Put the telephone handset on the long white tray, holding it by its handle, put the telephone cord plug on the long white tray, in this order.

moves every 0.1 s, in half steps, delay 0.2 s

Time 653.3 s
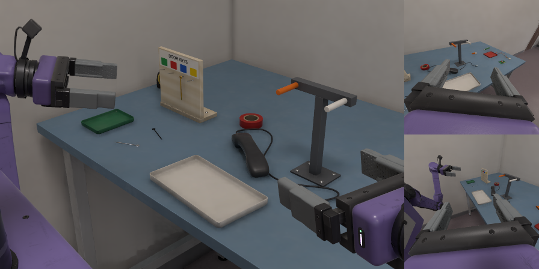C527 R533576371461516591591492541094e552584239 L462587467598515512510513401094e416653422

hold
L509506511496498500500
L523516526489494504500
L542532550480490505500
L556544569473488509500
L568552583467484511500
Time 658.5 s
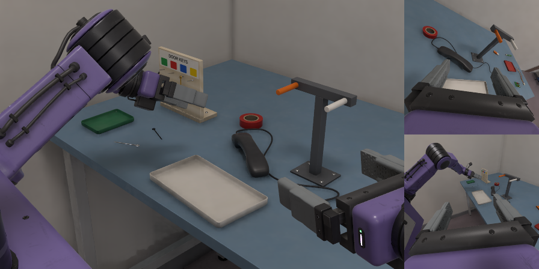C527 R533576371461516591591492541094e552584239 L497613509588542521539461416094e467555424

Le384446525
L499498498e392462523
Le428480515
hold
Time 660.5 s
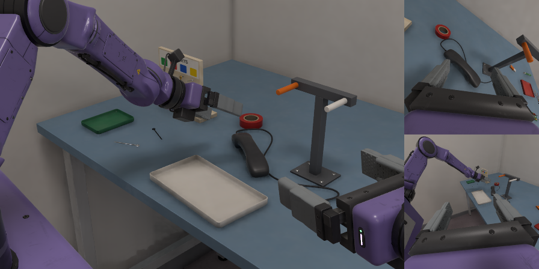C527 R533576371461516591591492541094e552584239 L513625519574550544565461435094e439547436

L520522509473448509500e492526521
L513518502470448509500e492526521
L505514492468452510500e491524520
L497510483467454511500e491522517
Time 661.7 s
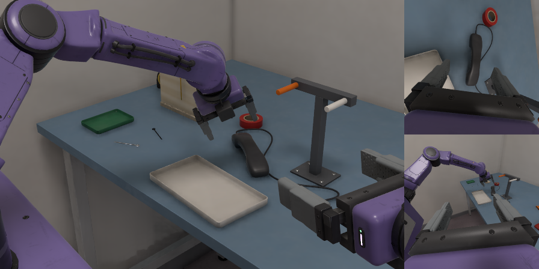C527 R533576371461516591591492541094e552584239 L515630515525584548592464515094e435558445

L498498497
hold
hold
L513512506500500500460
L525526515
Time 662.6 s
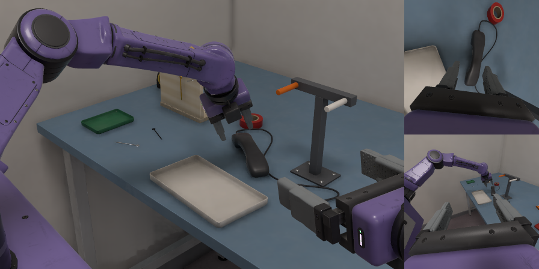C527 R533576371461516591591492541094e552584239 L520636517522586546592466518054e442565446

L530556531501500497500
L521550527
L516540523
L510532517
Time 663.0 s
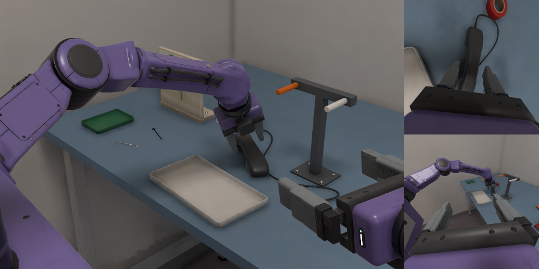C527 R533576371461516591591492541094e552584239 L526645522522586545592466519054e450574446

L506518510
L503508505
hold
hold
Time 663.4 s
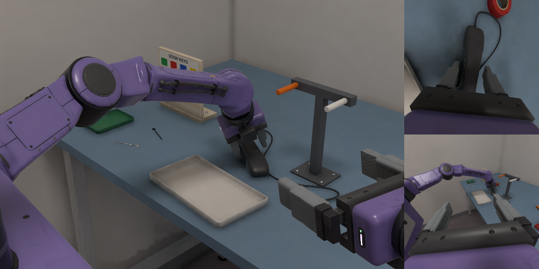C527 R533576371461516591591492541094e552584239 L527650525523586546592466518054e454581446

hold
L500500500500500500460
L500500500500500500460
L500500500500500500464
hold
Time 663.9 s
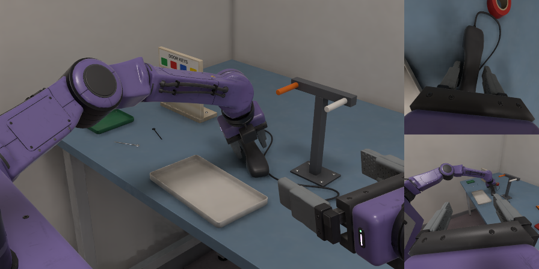C527 R533576371461516591591492541094e552584239 L528650525523586546592465518035e454582446

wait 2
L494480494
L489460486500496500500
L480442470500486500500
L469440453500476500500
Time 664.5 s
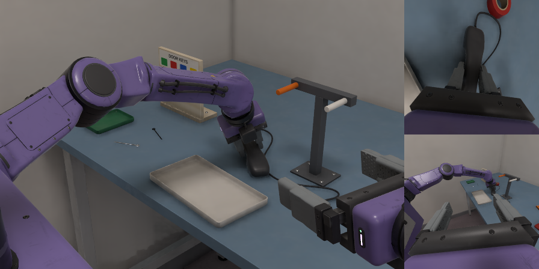C527 R533576371461516591591492541094e552584239 L527649524523586546592465518035e454581446

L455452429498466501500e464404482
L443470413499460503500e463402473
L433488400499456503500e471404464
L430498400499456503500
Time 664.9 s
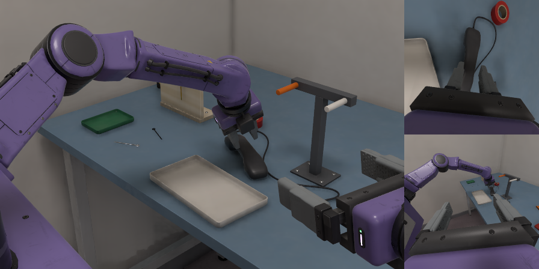C527 R533576371461516591591492541094e552584239 L522640516517586549588465531036e449567444

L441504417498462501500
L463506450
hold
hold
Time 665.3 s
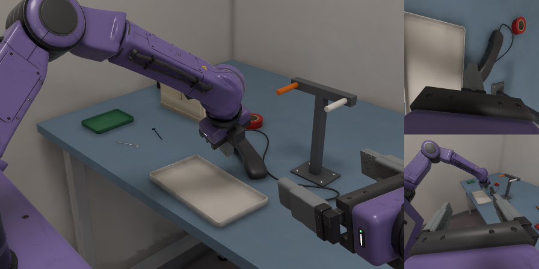C527 R533576371461516591591492541094e552584239 L511639500505585552578465551000e444550437

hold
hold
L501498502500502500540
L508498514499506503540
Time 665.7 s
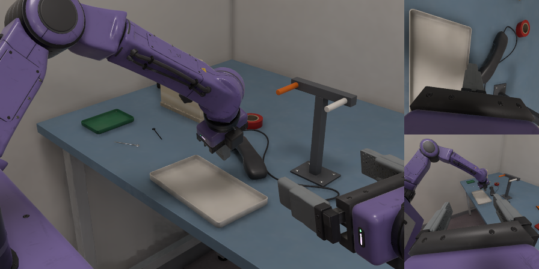C527 R533576371461517591591492541094e552584239 L510640499503586551578465553000e444550437

L519500528500514504535
L530500545499522510500
L538500556500530512500
L545500567500534516500
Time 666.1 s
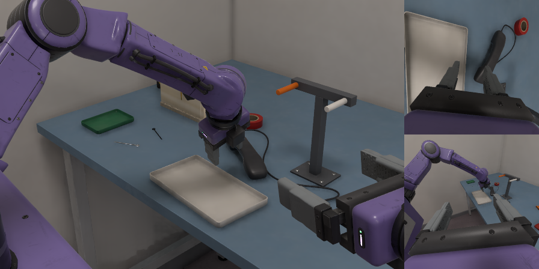C527 R533576371461516591591492541094e552584239 L512640502504586551581467549054e445552438

L547504570500536516500
L543518568501530513500
L536534560501522509500
L524546548
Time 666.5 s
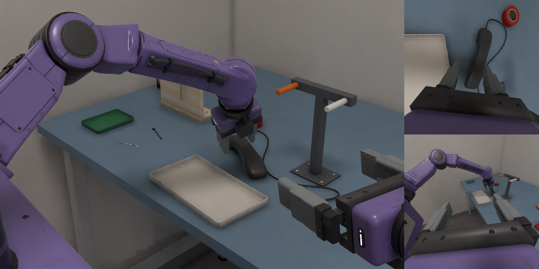C527 R533576371461516591591492541094e552584239 L520640513506587549591475533054e450562442

L517550536502506499500
L511544526
L509536518502502499500
L506522510
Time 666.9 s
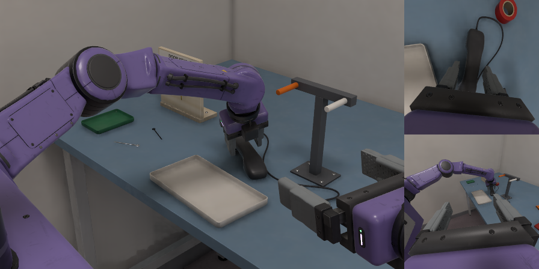C527 R533576371461517591591492541094e552584239 L524647521507587549594478526054e457576443

L505512504
hold
hold
hold
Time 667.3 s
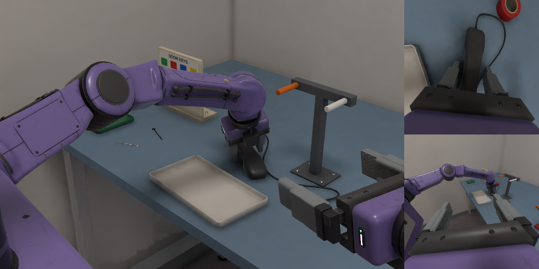C527 R533576371461516591591492541094e552584239 L525651523507587549594478525054e459582443

L498500501500500500460
L498500501500500500460
L500500500500500500460
L500500500500500500490
L500500500500500500490
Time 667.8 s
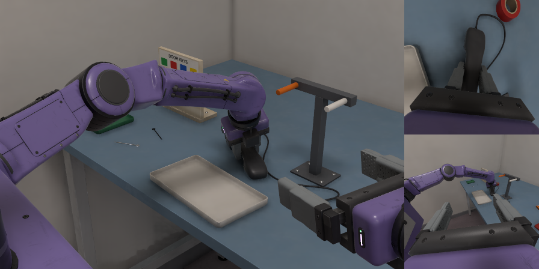C527 R533576371461516591591492541094e552584239 L525651523507587549594478525035e459582443

L500500500500500500490
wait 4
L496478493500498500500
L490456483500494500500
L477436462500484500500
L462436441500472500500e464408494
L447452415500462500500
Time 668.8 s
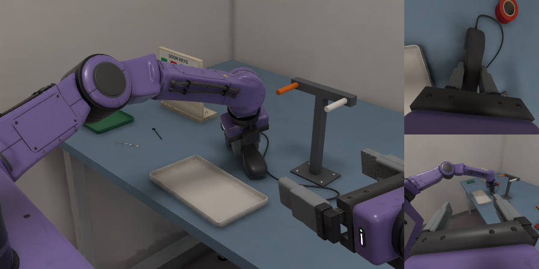C527 R533576372461517591591492541094e552584239 L524648522507587549594477527035e458579443

L435474399498458501500
L431496392498458501500
L435508399498460501500
L448522421498468501500
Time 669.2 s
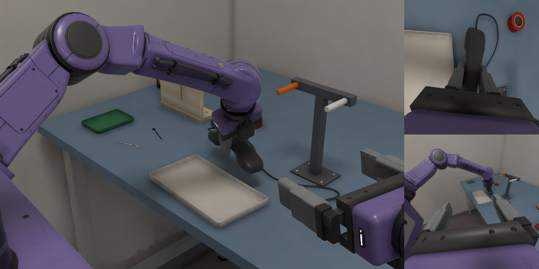C527 R533576371461516591591492541094e552584239 L514640505496587550585477548035e450558439

L465534446498478501500
L480542470498488501500e508504498
L492542486
L497536495
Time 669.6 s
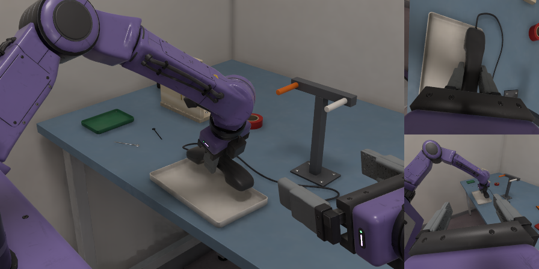C527 R533576371461516591591492541094e552584239 L507644495489587548577477559035e450552435

L499526498
L499516498
hold
hold
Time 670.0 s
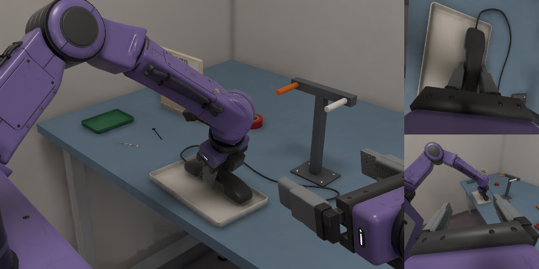C527 R533576371461516591591492541094e552584239 L506650494488587548576477561035e452555436

hold
L500502500498500501515
hold
hold
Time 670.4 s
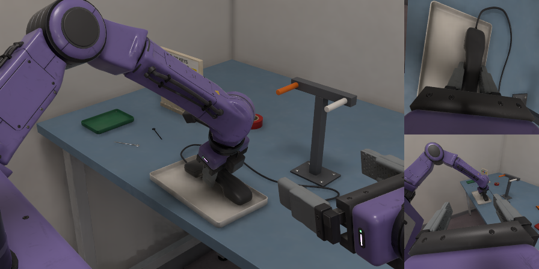C527 R533576371461516591591492541094e552584239 L506650494488587548576477560035e452555436

hold
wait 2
L500480493
L501460486
L510436473501506502500
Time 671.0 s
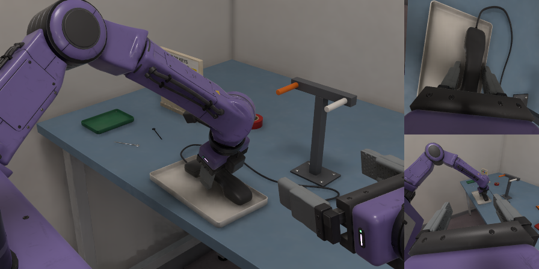C527 R533576371461516591591492541094e552584239 L506651494487587548576478561050e452555436

L519428465500514504500
L535438461501526509500
L551458460501534513500e508488486
L574478456502538515500e531506486
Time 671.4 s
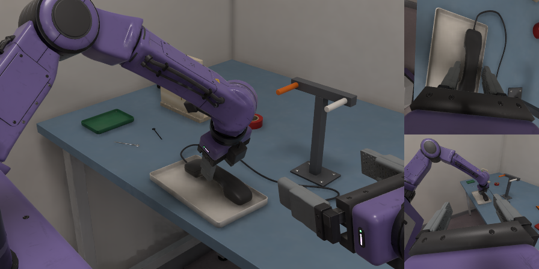C527 R533576371461516591591492541094e552584239 L508642490488587548578478558050e450550433

L592492452502536515500e550518482
L605498446503534512500e566528477
L612504442502532511500
L615508443502534511500
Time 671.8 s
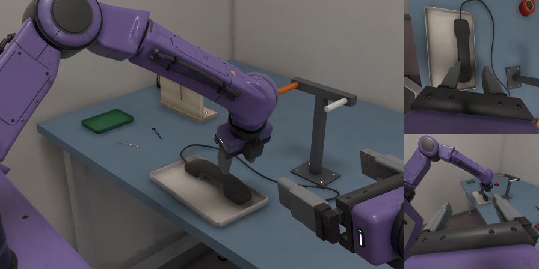C527 R533576371461517591591492541094e552584239 L518636483492585551590485541050e454549430

L613510444501536513500
L610512446501538513500
L605510449501536513500
L591508457502532511500
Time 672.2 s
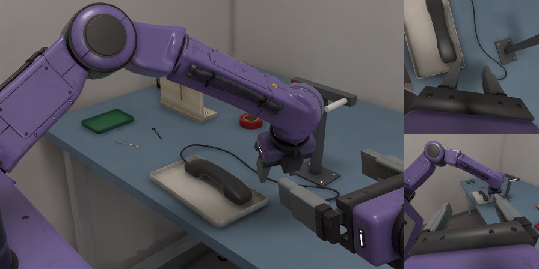C527 R533576371461517591591492541094e552584239 L540638472496584553598493519050e469558424

L574506465502526508500
L547504477502518503500
hold
hold
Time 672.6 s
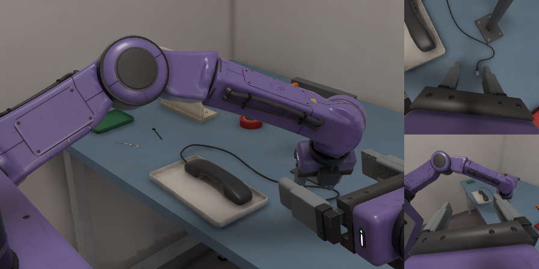C527 R533576371461516591591492541094e552584239 L554639466499584554600499503050e476566420

hold
hold
hold
hold
